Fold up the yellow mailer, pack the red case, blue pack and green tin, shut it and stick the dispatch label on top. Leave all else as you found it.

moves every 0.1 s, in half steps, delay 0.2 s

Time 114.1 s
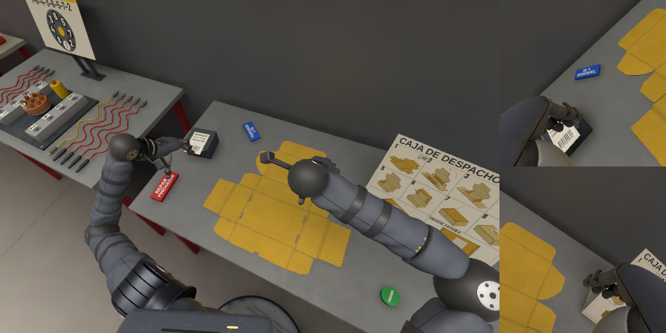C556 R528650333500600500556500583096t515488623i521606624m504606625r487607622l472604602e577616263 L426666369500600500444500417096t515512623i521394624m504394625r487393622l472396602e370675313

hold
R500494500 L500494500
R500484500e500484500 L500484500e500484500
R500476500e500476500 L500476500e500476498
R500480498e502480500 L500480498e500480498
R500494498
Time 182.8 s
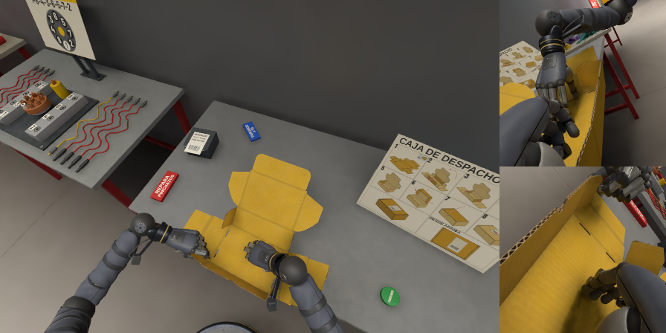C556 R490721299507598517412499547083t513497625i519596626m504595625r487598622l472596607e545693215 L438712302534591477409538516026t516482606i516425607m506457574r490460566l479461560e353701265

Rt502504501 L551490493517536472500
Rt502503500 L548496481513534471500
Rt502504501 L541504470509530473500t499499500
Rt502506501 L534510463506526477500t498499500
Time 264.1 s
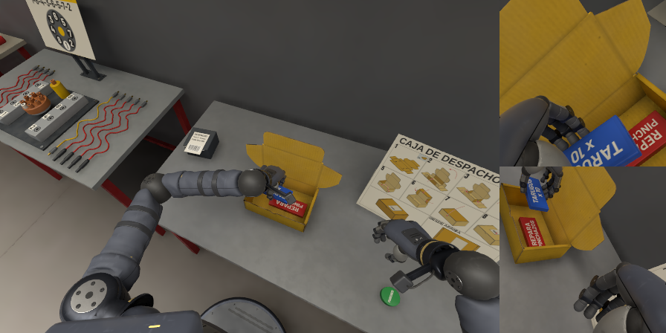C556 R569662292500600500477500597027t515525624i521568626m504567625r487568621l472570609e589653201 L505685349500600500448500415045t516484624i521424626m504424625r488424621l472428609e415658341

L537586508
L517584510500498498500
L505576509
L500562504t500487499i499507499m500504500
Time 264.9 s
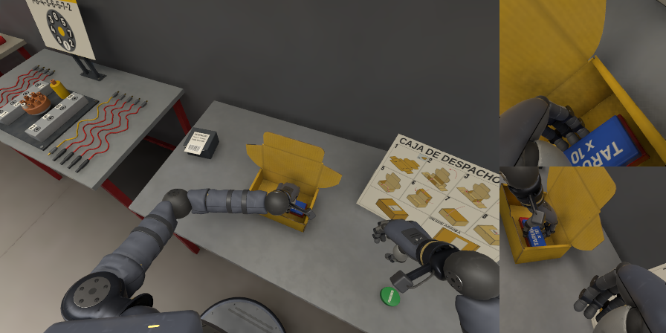C556 R569662292500600500477500597027t515525624i521568626m504567625r487568621l472570609e589652201 L520716350500600500454500411046t516486625i521424626m504424626r488424621l472428609e427671334

Lt500504500i500496500m500495500r500495500l500495500
Lt500507500i500492500m500490500r500492500l500486500
Lt500505500m500489500
Lt500502500m500495500
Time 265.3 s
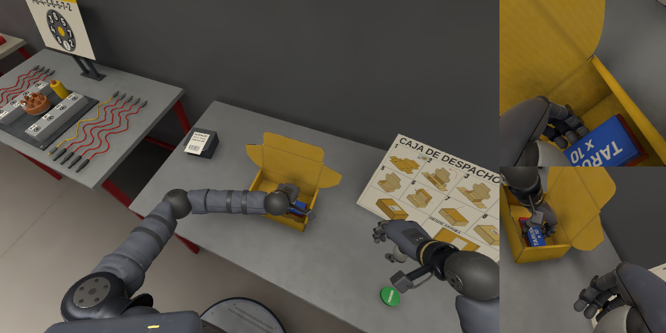C556 R569662292500600500477500597027t515525624i521568626m504567625r487568621l472570609e589652201 L520716350500600500454500411054t516489625i521420626m504420625r488419621l472423610e427671334

Lm501500500
Lm500502500
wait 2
R516536477500504500500t500494500i500506500m500507500r500506500l500507500 L498454498e501476512
R534574457500510500500t500486500i500515500m500515500r500515500l501512500 L492408495e500456520
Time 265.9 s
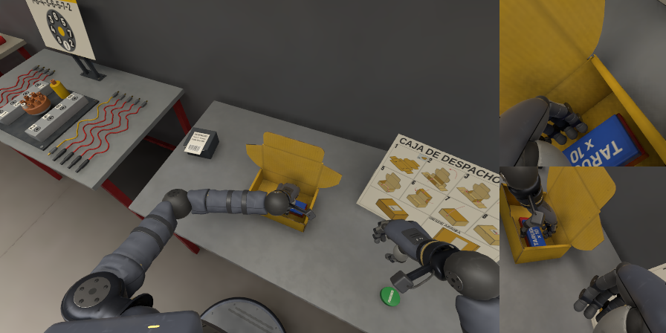C556 R569662292500600500477500597027t515525624i521568626m504567625r487568621l472570609e589652201 L520716350500600500454500411063t515492624i521414626m504414625r488414621l472412609e427671334

R542588444500512500500t501478500i500522500m500520501r500517501l500518500 L477394492e486454523
R542584444502512500500t501479500i500521500m500519501r500520500l500517498 L455406492
R537586449500512500500m500514500r500514500 L426422501
R537586451500512500500m500507499l500506498 L405436509
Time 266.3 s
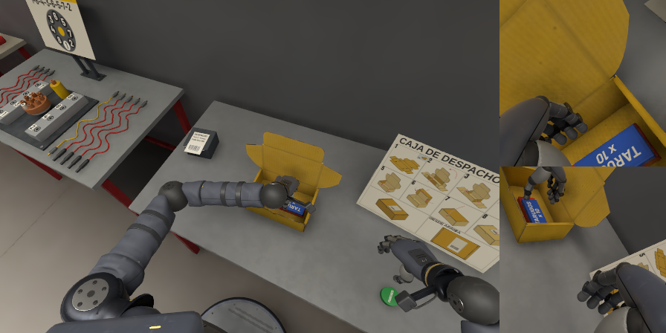C556 R575674284500600500483500599054t515512625i521582626m504581625r487582622l473583610e587646185 L518701349500600500454500411063t515492625i521414626m504414625r488414621l472412609e426665337

R541586452502512500500 L390446513
R541580452502512498500 L386450515e393474508
R525550468500508498500 L384452515e390470499
L382452514e389470489
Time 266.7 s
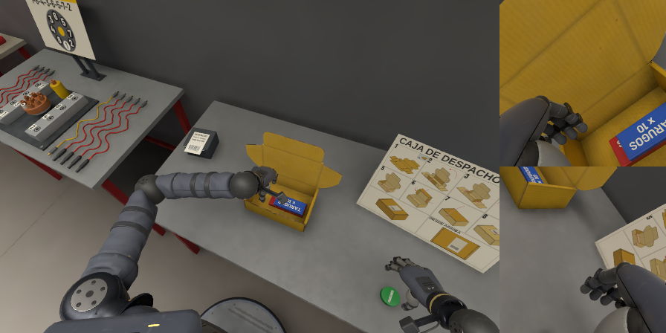C556 R584695272500600500493500600081t515499625i521595626m504595625r487596622l472594607e581624173 L495685350501600500454501411063t515492625i521414626m504414625r488414621l472412609e410659341

R500500500 L380452516
L380452516
L382452516
L384450515
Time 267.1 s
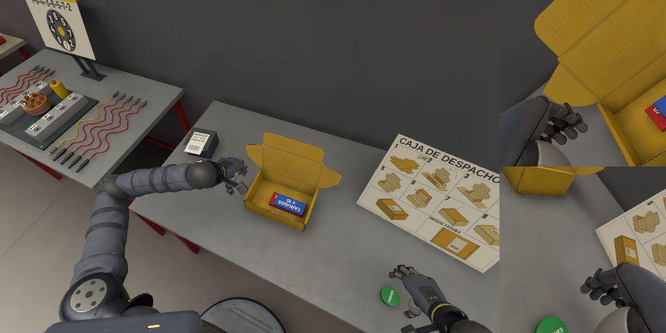C556 R586700269500600500495500600081t515499625i521595626m504595625r487596622l472595607e581621172 L470675354501600501454501411063t515492625i521414626m504414625r488414621l472412609e385653339

L384450515
L392456513
L433472509
L478490504
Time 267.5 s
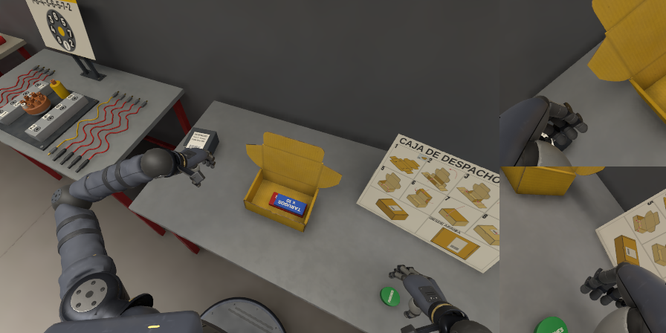C556 R586700269500600500495500600081t515499625i521595626m504595625r487596622l472595607e581622172 L445664357500600500454501411063t515492625i521414626m504414625r488414621l472412609e361646328

hold
hold
hold
hold
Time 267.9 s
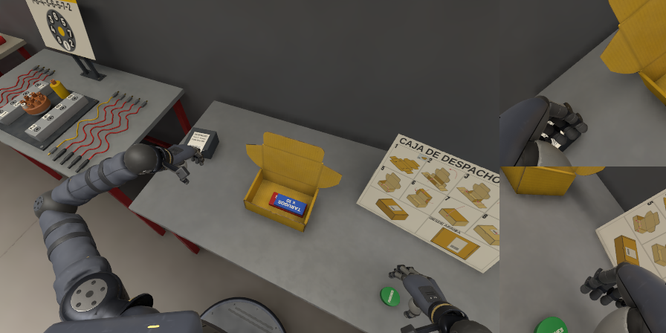C556 R587700269500600500495500600081t515499625i521595626m504595625r487596622l472595607e581622172 L440662358500600500454500411063t515492625i521414626m504414625r488414621l472412609e354643323

L498500500
hold
L500500500
hold
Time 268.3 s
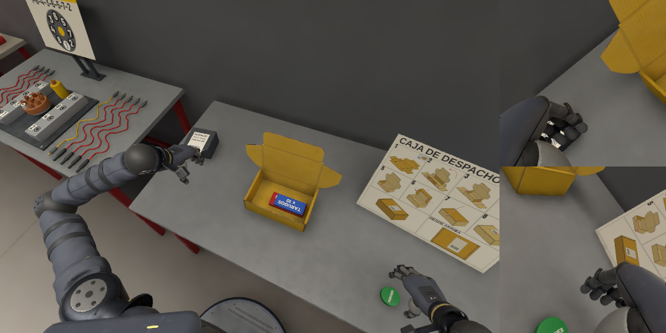C556 R586699269500600500495500600081t515499625i521595626m504595625r487596622l472595607e581622172 L439662358500600500454500411063t515492625i521414626m504414625r488414621l472412609e354643323

hold
R500532500
R500566502
R502578502
R502570500
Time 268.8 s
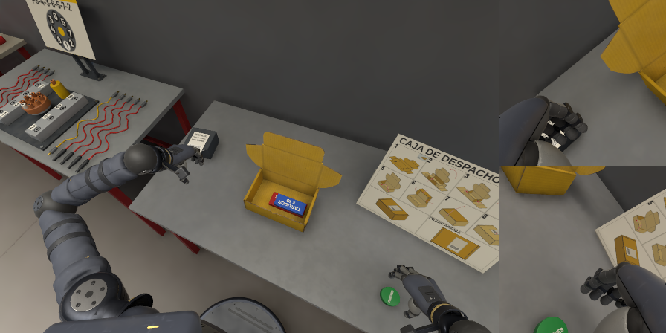C556 R586702269501600500495500600081t515499625i521595626m504595625r487596622l472595607e581623173 L439662357500600500454500411063t515492625i521414626m504414625r488414621l472412609e354643323

R500560500
R498548500
R500528500
hold
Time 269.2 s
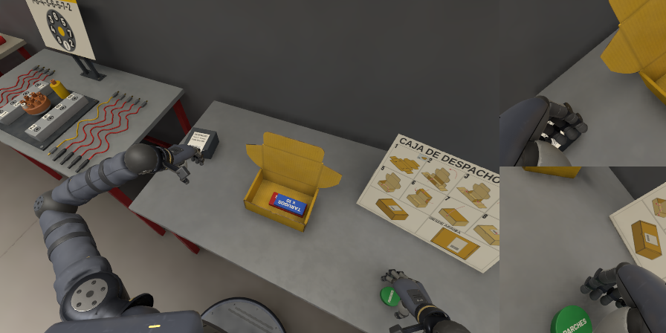C556 R586717270500600500495500600081t515499625i521595626m504595625r487596622l472595607e583633175 L439662357500600500454500411063t515492625i521414626m504414625r488414621l472412609e354643323

hold
Rt500504500i500498500m500495500r500497500l500496502
Rt500511500i500490500m500488500r500489500l500488502
Rt500511500i500490500m500488501r500489500
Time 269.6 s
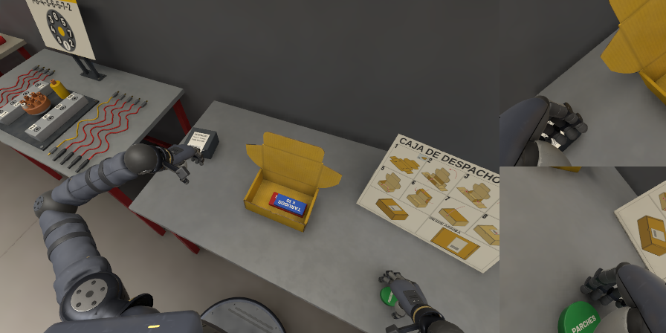C556 R587721270500600500495500600081t515499625i521595626m504595625r487596622l472595607e584635176 L439662357500600500454500411063t515492625i521414626m504414625r488414621l472412609e354643323

Rt499511499i500490499m500488500r500489500l500488500
Rt499510500i500490500m500489500r500488500l500496500
Rt500509500i500490500m500495500r500495500l500495500
Rt500498500i500495500m500499500r500495500
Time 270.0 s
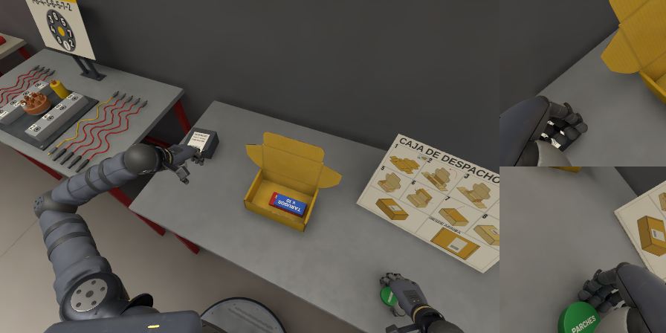C556 R587721270500600500495500600054t515512624i521583625m504580625r487582622l472579609e584635176 L439662357500600500454500411063t515492625i521414626m504414625r488414621l472412609e354643323

Rt500501500i501500500m500498500r500495500l500496500
Rt500507499i500498499m500496499l500497500
Rt501514499i500495499m500496499
Rt501515498i500494499m500495498
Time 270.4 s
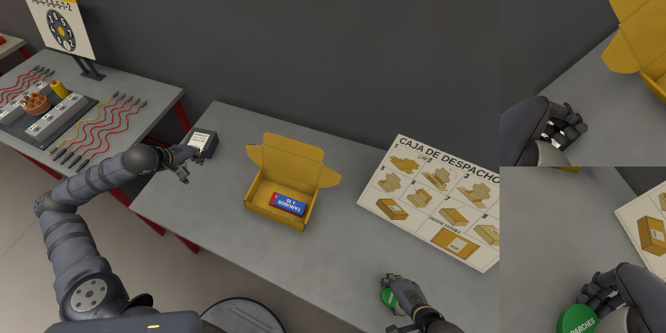C556 R587721270500600500495500600050t515513624i521577626m504578626r487575622l472576609e584635176 L439662357500600500454500411063t515492625i521414626m504414625r488414621l472412609e354643323

Rt500515498i500493499m500493498r500499500l500499500
Ri500492499m501492498r500498500l500498500
hold
hold
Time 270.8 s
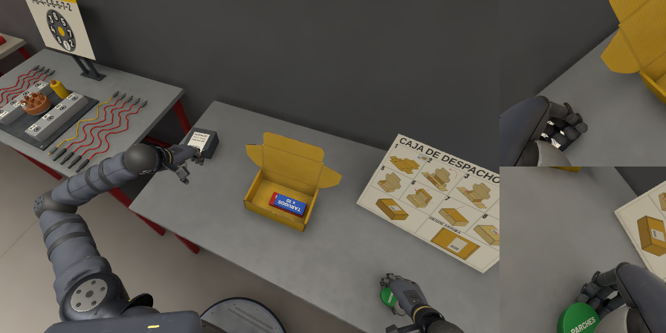C556 R587721270500600500495500600046t515516624i521576625m504578625r487572622l472574609e584635176 L439662357500600500454500411063t515492625i521414626m504414625r488414621l472412609e354643323

R493466505
R484436515500502500500
R467430531500506500500
R449442547500510500500
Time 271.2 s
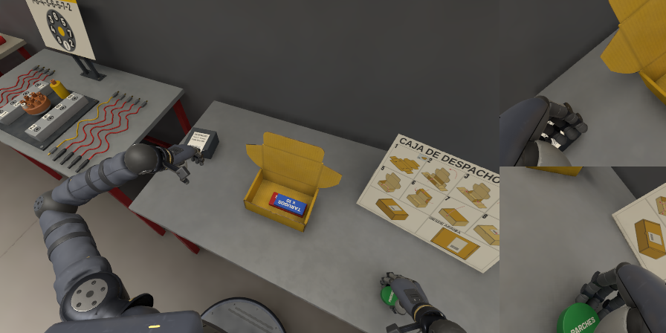C556 R586718270500600500495500600046t515516624i522575625m504578625r487571622l472572609e584634175 L439662357500600500454500411063t515492625i521414626m504414625r488414621l472412609e354643323

R431456566500512502500
R422466579500514502500
R417468584500516500500e510628585
R415468584500516498500
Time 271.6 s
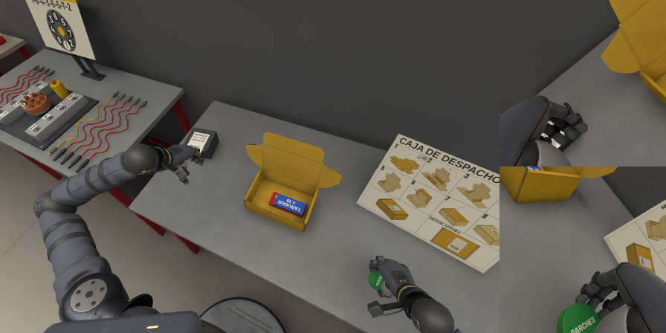C556 R576706280500600500501500600046t515516624i522575625m504578625r487571622l472572609e585640178 L439662357500600500454500411063t515492625i521414626m504414625r488414621l472412609e354643323

R413468584500516498500 L498500502
R412468582500516500500
R412470582500516500500
R413474584500516500500
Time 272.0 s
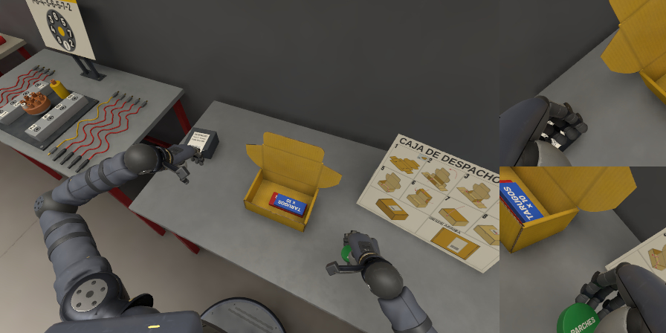C556 R555698300500600500515500599046t515516624i522575625m504578625r487571622l472572609e585666200 L439662358500600500454500411063t515492625i521414626m504414625r488414621l472412609e354643323

R411482584500514500500
R409488584500512500500
R411496584500512500500
R411502586500512500500e431502612
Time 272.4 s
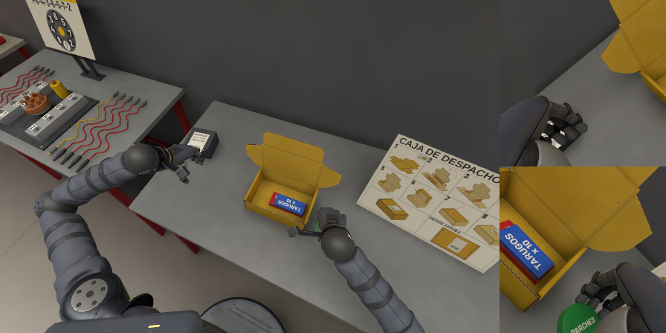C556 R539693316500600500525500597046t515516624i522575625m504578625r487571622l472572609e577677232 L439662358500600500454500411063t515492625i521414626m504414625r488414621l472412609e354643323

R411504586500510500500e426496603
R409504584502510500500e420492595
R409506584502512500500e425474589
R411506584502512500500e428462581
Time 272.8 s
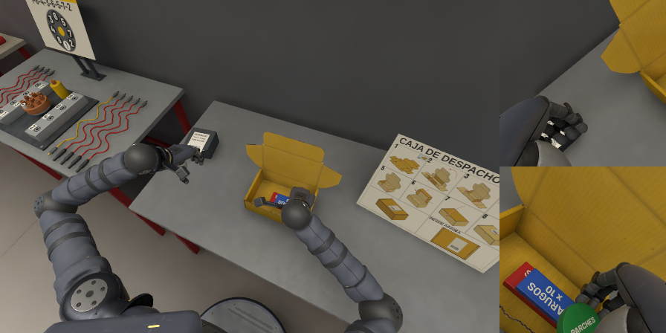C556 R517693337500600499534501594046t515516624i522575625m504578625r487571622l472572609e561678257 L439662358500600500454500411063t515492625i521414626m504414625r488414621l472412609e354643323

R420512581502510500500
R430522574500508500500
R450544559500506500500e441492532
R472562543502504502500e470490519
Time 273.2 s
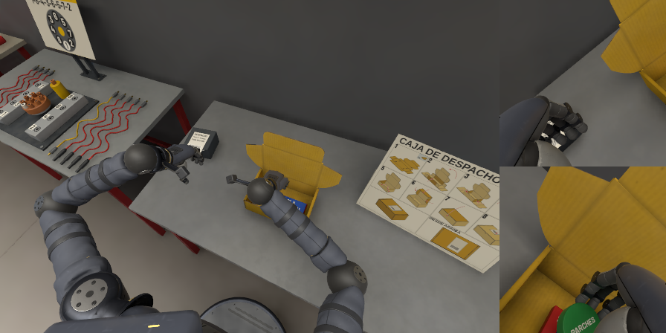C556 R499695355501600500542500591046t515516624i522575625m504578625r487571622l472572609e544672275 L439662358500600500454500411063t515492625i521414626m504414625r488414621l472412609e354643323

R491580527502502502500e495492506 Le498494500
R503586512e502506496
R506578503e501520490
R502562498t500511498i499495499m500494499e501516492
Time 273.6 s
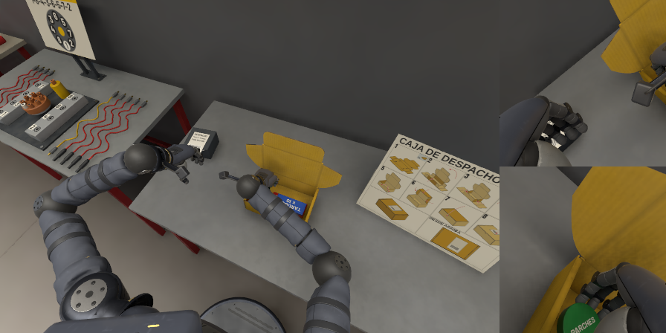C556 R493709363501600500545500590046t515516624i522575625m504578625r487571622l472572609e536670281 L439662358500600500454500411063t515492625i521414626m504414625r488414621l472412609e353643323

R500534500t500504500i500498500m500498500e502504496
Rt500499500i500501500m500501500r500501500l500501500
Rt500498500i500502500m500502500r500503500l500503500
Rt500497500i500504500m500504500r500504500l500504500
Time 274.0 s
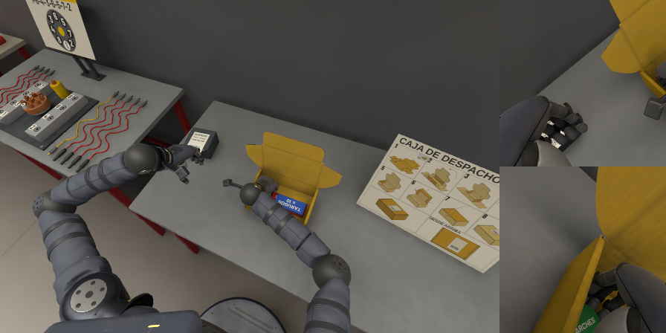C556 R494720364500600500544500590047t515515624i521576625m504578626r487571622l472572609e536672279 L439662358500600500454500411063t515492625i521414626m504414625r488414621l472412609e353643323

Rt500496500i500504500m500504500r500505500l500505500
Rt500492500i500509500m500508500r500513500l501513500
Rt500494500m500506500r500513500
hold
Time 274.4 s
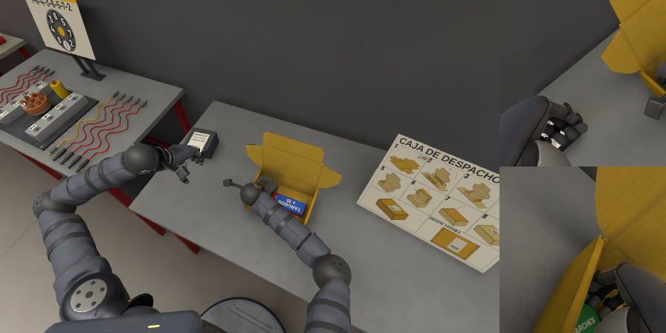C556 R494720364500600500544500590054t515512624i522579625m504582626r487575622l472576609e536672279 L439662358500600500454500411063t515492625i521414626m504414625r488414621l472412609e353643323

Rl500502500
Rl500502500
hold
hold
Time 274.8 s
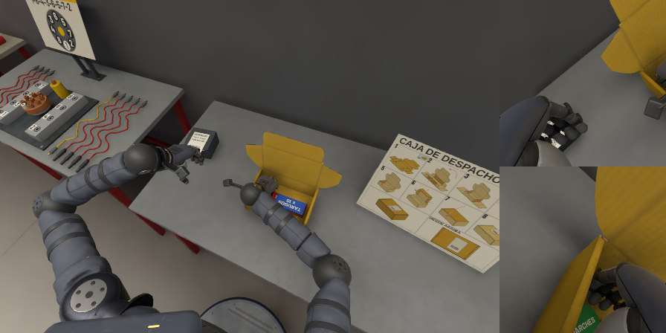C556 R494720363500600500544500590066t515506624i522587625m504587626r487588622l473589609e536672279 L439662358500600500454500411063t515492625i521414626m504414625r488414621l472412609e353643323

R500454498 L550484507506500497500t500492500i500507500m500508500r500508500l501508500
R500408496 L599468516513500493500t500488500i500510500m500511500r500511500l501511500
R509392491504502504500 L625462520517500494500i500510500m500506500r500505500
R522400480507506509500t500504500i499495500m500496500r500496500l500498500e538468498 L625462520517500494500t500496500i500501500r500504500
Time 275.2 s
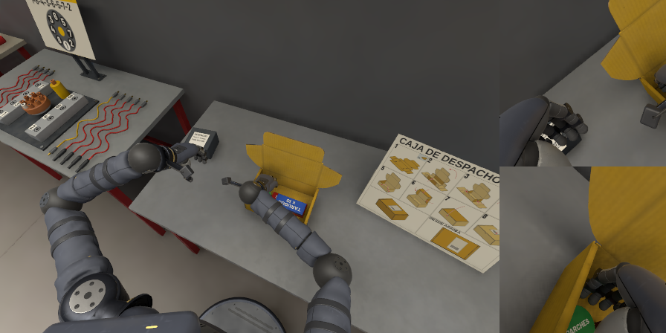C556 R493713363500600500544500590066t515506624i522587625m504587626r487588622l473589609e536671280 L446659359502600503454504411055t516488625i521418626m504419625r488418622l473418610e357643325

R542408466515512516500t500512500i499488500m500488500r500489500l500490500e565482476 L621462518517500492500i500502500m500503500
R561420456522516524500t500512500m500488500r500489500 L619462518517498490500t500499500i500504500m500502500
R585434448527522533500t500509500i500495500m500494500r500495499 L619462518517498492500t500493499i500507499m500503500e608480529
R606442448532526537500t500503500i500498500m500497500r500496499l499500499 L621464520517500492500t499499500i500500499m500501500
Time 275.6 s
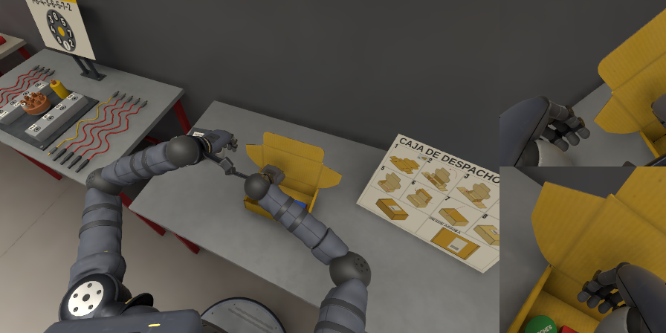C556 R499692358492599509550496586051t515513625i521578625m504580626r487580622l473581611e545665278 L472651364507599515455517412042t516482625i521424626m504424625r488424622l473423609e382644339

R612448447534526540500t500499500r500498500l499498500 L621468520517500492500i500498500
R610450447536526540500t500503499i500496500m500497499e580532381 L620474522515500493500
R607452450534526538500t500502500i500499500m500499500e566524382 L620482524511500493500
R609460456533524535500t500505500i500498500m500499500e552520383 L612490523509500495500t500501500
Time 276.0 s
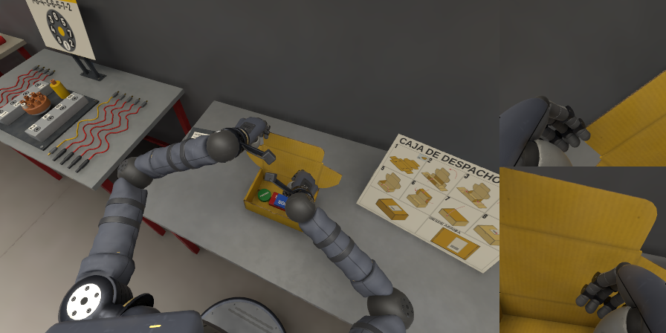C556 R521679348469588536567493574042t515517625i521575625m504575626r487575622l472578609e565671259 L499644369513596526457529415039t515480625i521426625m504426625r488425622l473423609e406640344

R612476467531522533500t500500501i500501500m500501500e539518387 L569498515
R617492479527520529500t500499500 L523500506
R617508491524518526500
R610518501520514522500
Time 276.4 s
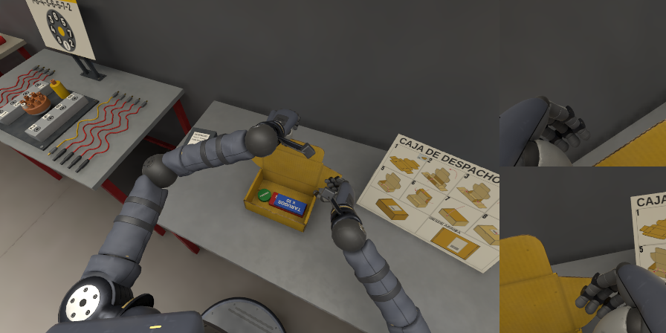C556 R545671340458567562580496560038t515521625i521573625m504574625r487575622l472577610e577676234 L518642372514594530458534416040t515481625i521426626m504426625r488425622l473423609e425637342

R572516501511508513500
R528506501504504504500
hold
hold
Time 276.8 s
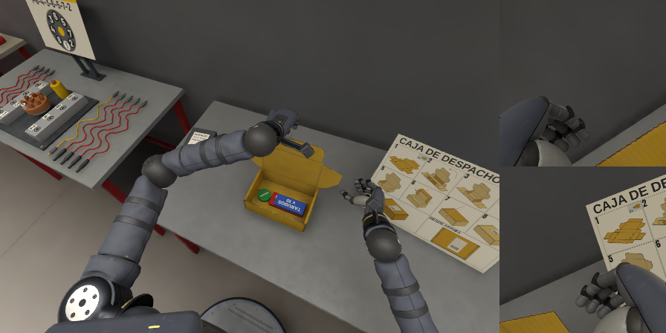C556 R563673340455553572585500553040t515519624i521574625m504575625r487575622l472577610e579678219 L518642373515594531458534416040t515481625i521426626m504426625r488425622l473423609e425637342

L498500500
hold
hold
L504500498
